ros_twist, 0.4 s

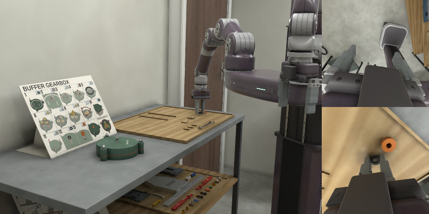R -46 -673 30, 0 0 -100, -98 18 0, 24. L 246 339 275, 0 0 -100, 0 -100 0, 94. Base. Camera 1041 1134 483, -41 -89 -20, -91 42 1

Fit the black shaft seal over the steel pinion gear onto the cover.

right_twist: {linear: {x: 0.000, y: 0.001, z: 0.050}, angular: {x: 0.00, y: 0.00, z: 0.00}}
right_gripper: {position: 0.000}
left_twist: {linear: {x: 0.000, y: 0.001, z: 0.000}, angular: {x: 0.00, y: 0.00, z: 0.00}}
left_gripper: {position: 0.094}
cmd_vel: {linear: {x: 0.000, y: 0.000}, angular: {z: 0.000}}
